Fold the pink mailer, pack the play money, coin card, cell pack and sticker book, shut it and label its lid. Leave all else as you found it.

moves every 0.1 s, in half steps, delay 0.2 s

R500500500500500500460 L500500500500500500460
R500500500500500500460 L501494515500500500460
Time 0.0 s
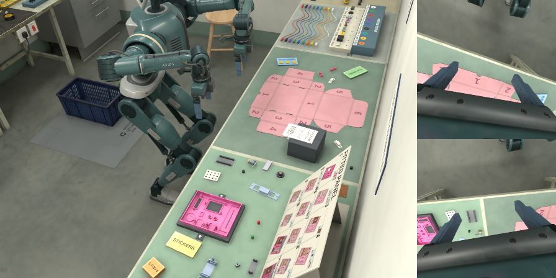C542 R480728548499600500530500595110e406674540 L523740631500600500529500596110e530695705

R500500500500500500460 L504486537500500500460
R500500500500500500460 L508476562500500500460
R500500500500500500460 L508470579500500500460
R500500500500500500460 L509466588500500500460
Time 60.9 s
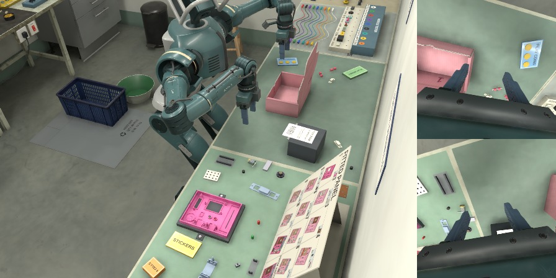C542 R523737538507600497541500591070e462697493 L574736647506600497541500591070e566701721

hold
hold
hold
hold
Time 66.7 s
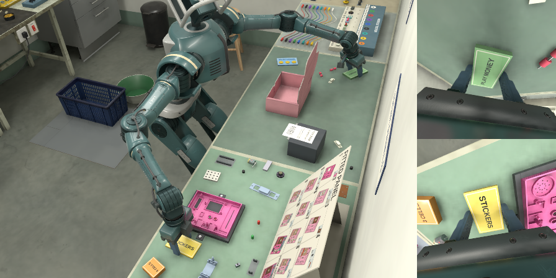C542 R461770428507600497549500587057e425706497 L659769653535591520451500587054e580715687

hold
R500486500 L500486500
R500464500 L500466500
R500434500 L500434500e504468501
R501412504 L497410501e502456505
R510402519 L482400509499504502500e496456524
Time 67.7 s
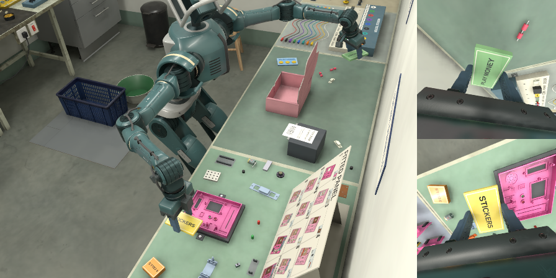C542 R466744436506600496549500587057e421706499 L651743657534592517459499591054e577704698

R562492611 L385494550499532515500
R563496609e488506509 L383494543500534517500
R562496611503496499500e499508504 L379492529500536517500
R562496611 L379492500498536516500
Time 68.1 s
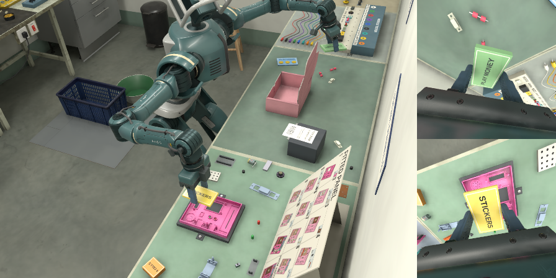C542 R480741460506600496547501588057e416707502 L625740668528596509484496599054e565705720

R564494612 L379492470498536516500
R564496612503496499500 L385494447500536517500
R564496612 L393494432501536515500e513492488
R564496612 L395492425499534515500e523486476
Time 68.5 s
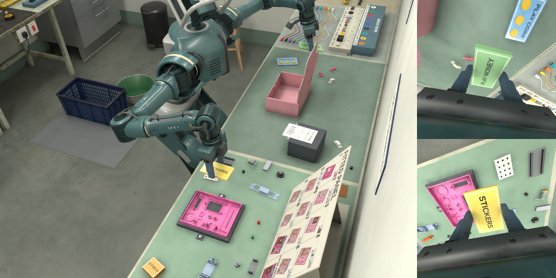C542 R493739484506600496545501589057e419706500 L599738663519598502512496599054e558704727

R564494614504496501500 L397492425499534515500
R562494611 L414494438500528513500
R562494611503496499500e591476477 L435496451499522510500
R563494616 L463498472497512508500
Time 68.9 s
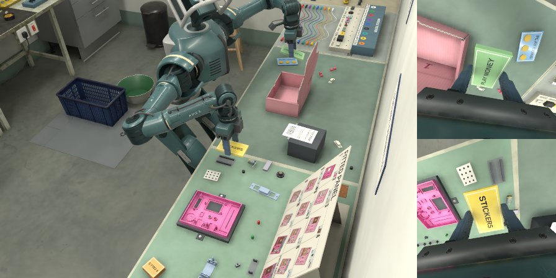C542 R507738508506600496543501590057e434704493 L578736648510600499535498593054e564702721

R560494611502498501500 L488500492499504504500
R552496593502498501500 L499502497
R538496571503498499500
R519498541503498499500
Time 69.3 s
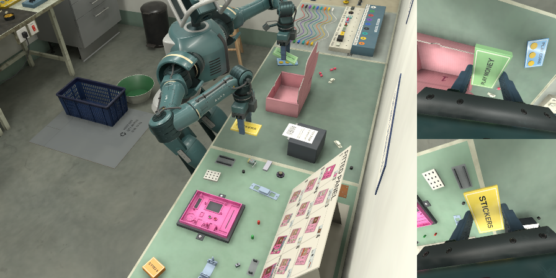C542 R520736530506600496542501591057e458699490 L573736645506600497541500591054e566701718

hold
R502500501
hold
B500501500
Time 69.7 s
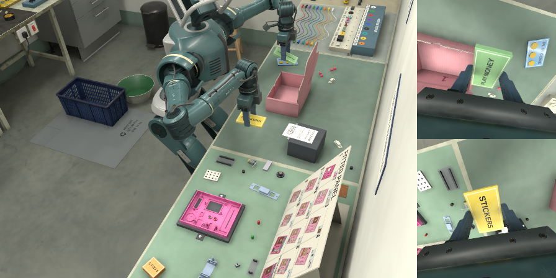C542 R523736535507600497541500591057e463698490 L573736644506600497541500591054e566701718

B500504500
B500511500
B501519500
B502525500
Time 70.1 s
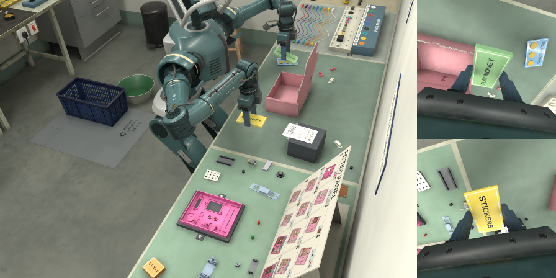C542 R524736537507600497541500591057e464698492 L574736646506600498541500591054e567701720

B502529500
B502531501
B501531501
B501528500
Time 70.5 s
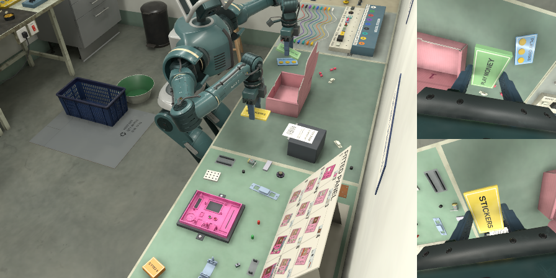C542 R530736548507600497541500591057e470698503 L580736657506600497541500591054e573701731

B501523500
B501517500
B501510500
hold
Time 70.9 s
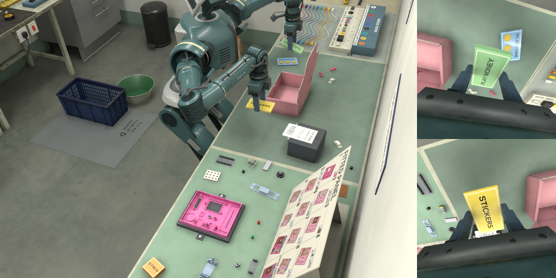C542 R535736558506600497541500591057e475698513 L585736667506600497541500591054e578701741

hold
hold
hold
hold
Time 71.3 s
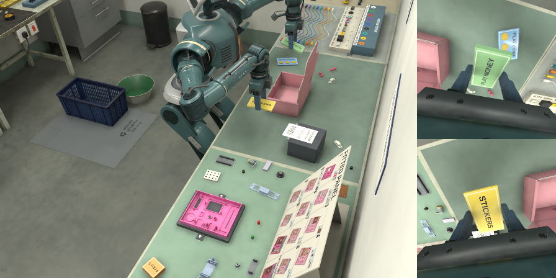C542 R535736559507600497541500591057e475698513 L585736668506600497541500591054e578701741

L496504469498500495500
L491510435495500490500
L485514405495502485500
L483516388491502482500
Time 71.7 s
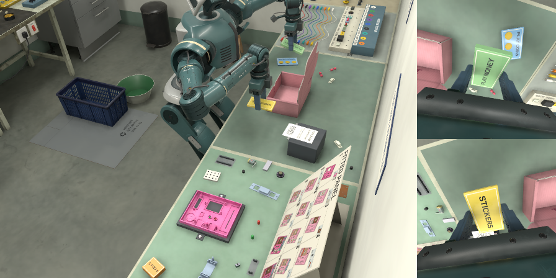C542 R535736559507600497541500591057e475698513 L584737661510599496541500591054e582701736

L483516379490500480500
L483516379490500480500e537490379
L483518379490502481500e525492382
L485522386490502481500
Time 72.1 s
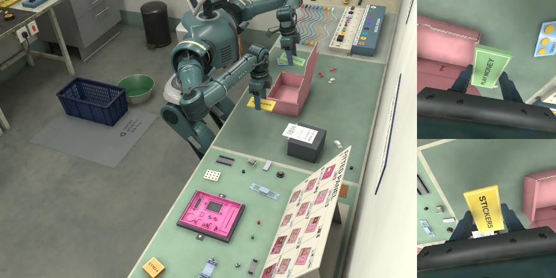C542 R535736559507600497541500591057e475698513 L580741635524596490541499591054e592699710

L496544416492500487500
L507566451494500492500
L509576482
L506572496
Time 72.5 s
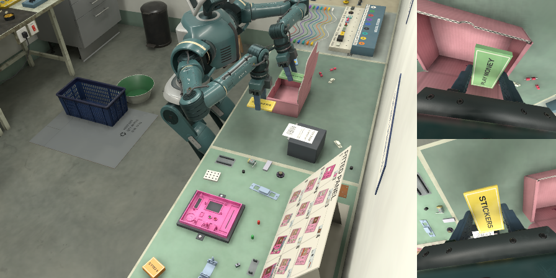C542 R535736559507600497541500591057e475698513 L579751616534593485541500591054e594703692

L503564499
L502558501e499524502
L500540500
L500524500
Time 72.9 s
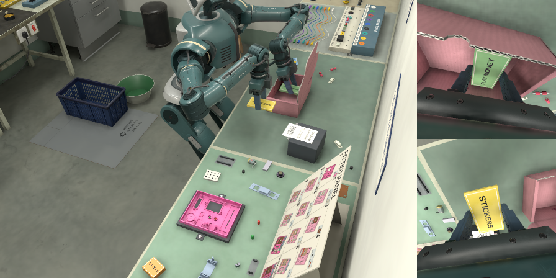C542 R535736559507600497541500591057e475698513 L579765616534593484542500591054e594711691

L499510502
hold
hold
L500502500
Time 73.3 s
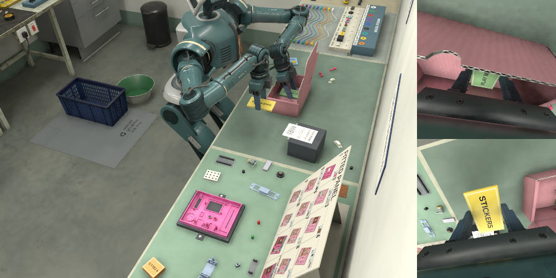C542 R535736559507600497541500591057e475698513 L579768616535592484542500591054e593712692

L500502500501500503512
hold
L500502500500500500500
hold
hold
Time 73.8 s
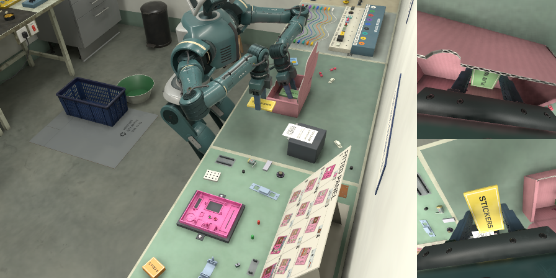C542 R535736559507600497541500591057e475698513 L579768616534593484542500591054e593712692

hold
hold
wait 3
R503500503 L500498500
R518504526 L497478501
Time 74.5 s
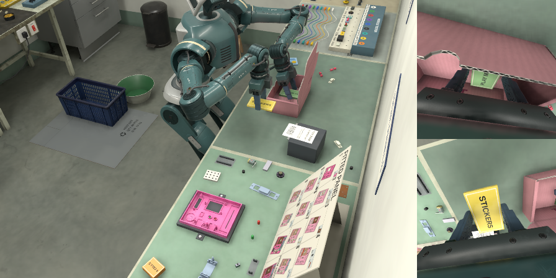C542 R535736559507600497541500591057e475698513 L579769616534593484542500591066e593712692

R540510550 L497450501
R557514573 L497426503
R568518588500502500500 L496414505
R572520596e619486548 L497410516501500503500
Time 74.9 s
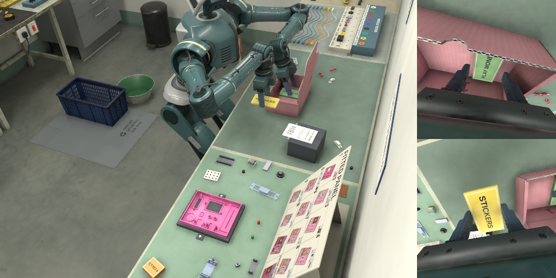C542 R543738569506600497541500591057e490697516 L579759616534593484542500591066e594708692

R573520598 L499416532502500505500
R572520596 L508444568505500510500
R570526589 L516472603509498516500e489488609
R555546560 L522486618510498520500
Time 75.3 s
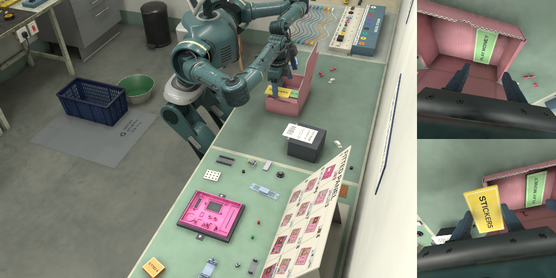C542 R559743589506600497542501591057e515695529 L579742624530594486542500591066e593700700

R537568526 L520488617508498520500
R520578505 L519488619510498520500
R507572498 L520488617510500519500
R501566498 L518490600507500515500
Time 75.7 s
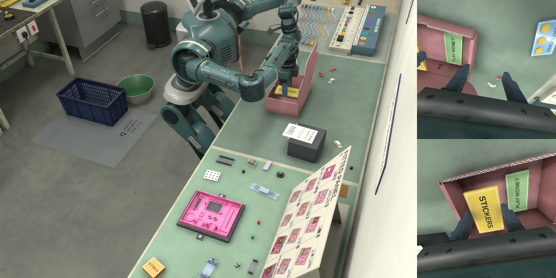C542 R568756598506600497541500591057e525702536 L583738651516598493541500591066e587700727

R499556497 L512492574506498513500
R501540498 L507496541
R500524500e500506500 L504500514503500503500
hold
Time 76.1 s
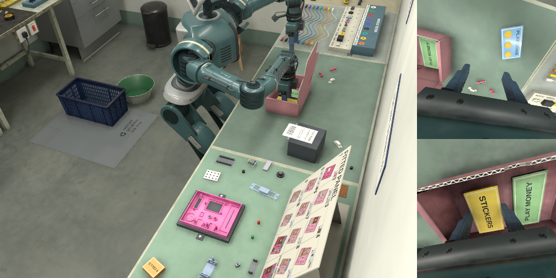C542 R568768597507600497541500591057e525708536 L586736667507600496540501592066e578702741

R500504500 L500500500
hold
hold
hold
hold
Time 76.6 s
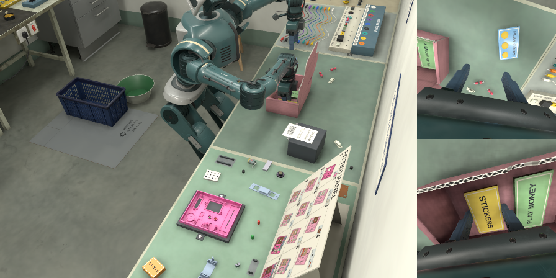C542 R568769597507600497541500591057e525708536 L586736668506600497540500592066e578702741

hold
L503500499
hold
hold
hold
R500500500
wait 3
R500500500500500500512
hold
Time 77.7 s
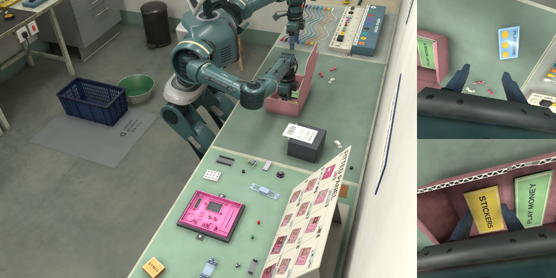C542 R568769597507600497541500591057e525708536 L587736668506600497540500592066e579702741

hold
hold
hold
hold
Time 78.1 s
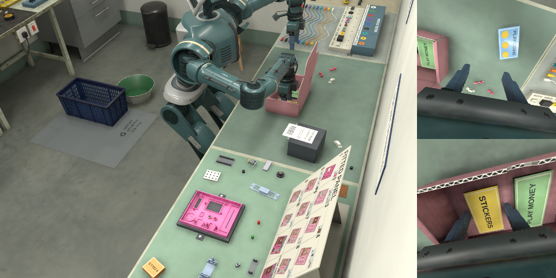C542 R568769598507600497541500591069e525708536 L587736667506600497540500592066e579702741

R500492500
R498470499
R496446501
R495424502
R491412501
R486410493
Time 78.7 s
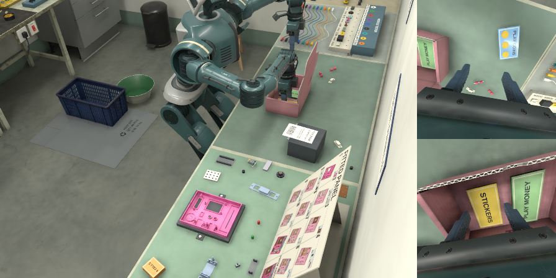C542 R568760598507600497542500591069e525703535 L587736667506600497540500592066e579702741

R473422474
R451450440e439474451
R435474413e410488432
R430484403
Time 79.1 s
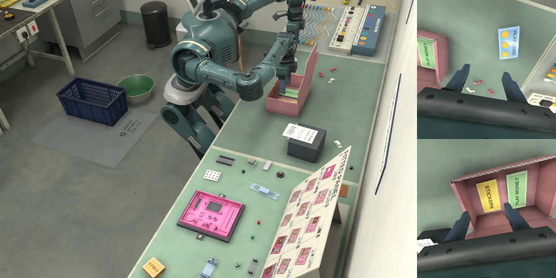C542 R563742593507600497541500591069e517695530 L587736668506600497540500592066e579702741

R430486403
R430486405499498502500 L500500500
R432488410
R445490423
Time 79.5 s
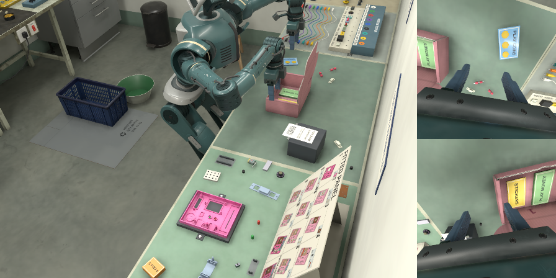C542 R547738573507600497541500591069e492697517 L587736667506600497540500592066e579702741

R462492446
R482496474
R496500492500500500500
hold
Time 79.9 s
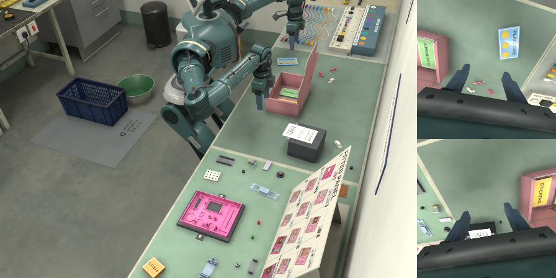C542 R536736559507600497541500591069e477699513 L587736667506600497540500592066e579702741

hold
B500499500
B500496500
B500491500
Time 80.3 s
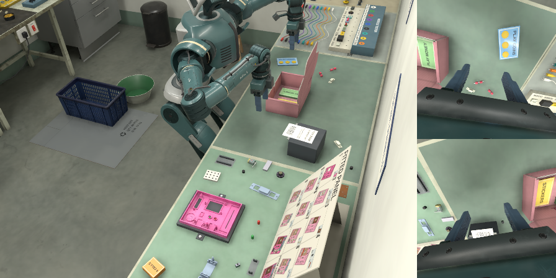C542 R536736558507600497541500591069e476699513 L587736667506600497540500592066e579702741

R498500499 B500485500
B499480500
B499475500
B499472500
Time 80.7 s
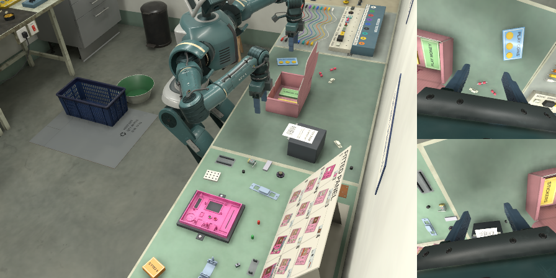C542 R534736553507600497541500591069e474699508 L584736662506600497540500592066e576702735

B500469500
B500467500
B499465500
B499465500
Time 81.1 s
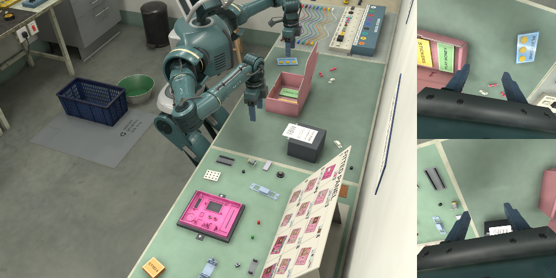C542 R528736541507600497541500591069e468699495 L578736650506600497540500592066e570702723

B499466500
B499467500
B499468500
B500471500
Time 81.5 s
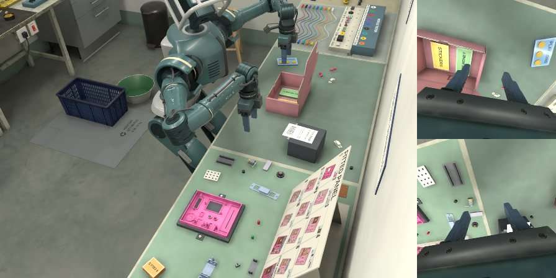C542 R521736527507600497541500591069e461699481 L572736636506600497540500592066e564702709

B500474500
B500479500
B499484500
B499489500
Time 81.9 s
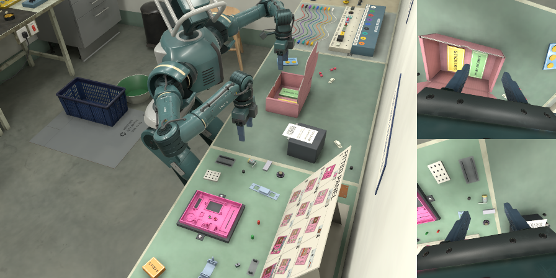C542 R516736516507600497541500591069e456699471 L567736625506600497540500592066e559702698

B500494500
hold
hold
hold
